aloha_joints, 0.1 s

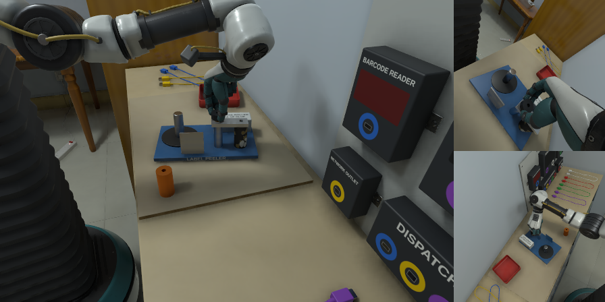R joints 51 18 50 49 -106 -91, 557 -298 117, 0 0 -100, 2 100 0, 23, tips 17 28 124, 24 65 125, 6 66 125, -10 43 56, -22 41 51. Torso joints 436. Base. Camera 311 -850 443, 36 73 -59, 90 -43 1
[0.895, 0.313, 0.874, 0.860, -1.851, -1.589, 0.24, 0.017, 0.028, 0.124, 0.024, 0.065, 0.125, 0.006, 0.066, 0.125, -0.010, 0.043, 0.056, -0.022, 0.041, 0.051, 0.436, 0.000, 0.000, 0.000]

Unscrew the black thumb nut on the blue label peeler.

[0.902, 0.311, 0.864, 0.856, -1.851, -1.586, 0.08, 0.015, 0.044, 0.119, 0.023, 0.058, 0.123, 0.005, 0.058, 0.122, -0.010, 0.043, 0.056, -0.021, 0.041, 0.052, 0.436, 0.000, 0.000, 0.000]
